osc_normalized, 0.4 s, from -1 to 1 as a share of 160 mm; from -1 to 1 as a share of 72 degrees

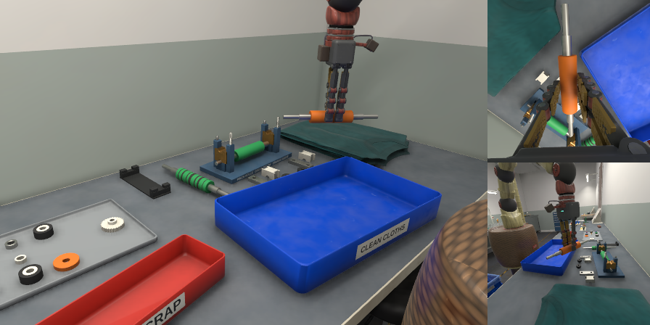R 638 -304 170, -1 0 -100, -84 54 1, 30. Base. Camera 28 470 434, 72 -58 -39, -62 -79 2

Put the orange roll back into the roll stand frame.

[0.458, 0.394, 0.002, -0.001, -0.002, 0.270, 0.69, 0.000, 0.000, 0.000]
